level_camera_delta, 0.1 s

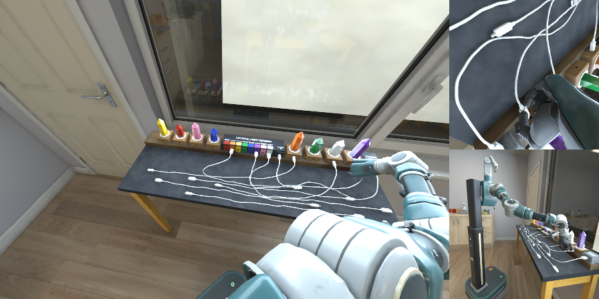R 630 638 432, 52 68 51, -84 52 17, 1, tips 17 35 106, 19 58 108, 7 45 63, -11 43 56, -22 42 51. Base. Head -35 48. Camera 694, 0 75 67, 100 0 0

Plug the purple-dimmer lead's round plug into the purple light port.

R501500503500501500499t503522485i505478482m500499501r500500500l500500500 B500500500
